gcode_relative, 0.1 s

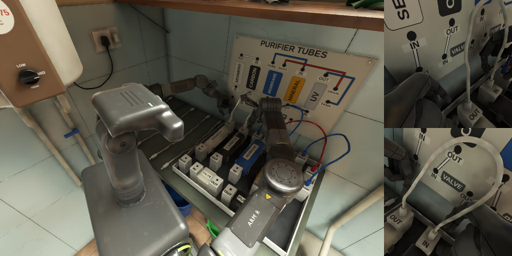R 650 134 1026, -9 22 -97, 91 42 2, 30, tips 15 24 124, 23 69 126, 6 69 125, -10 41 66, -21 40 59. L 625 282 1021, -5 -49 -87, -99 13 -1, 14, tips 15 -26 124, 15 -68 125, 6 -43 73, -10 -41 66, -21 -39 59. Base. Camera 28 -249 1569, 43 63 -65, 82 -57 0

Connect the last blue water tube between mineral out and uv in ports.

T1 G91 G1 X-5.7 Y-3.7 Z15.1 A0.0 B0.5 C0.0 S30.5
T2 G91 G1 X-4.1 Y14.6 Z1.3 A2.1 B-1.7 C-1.8 S13.5
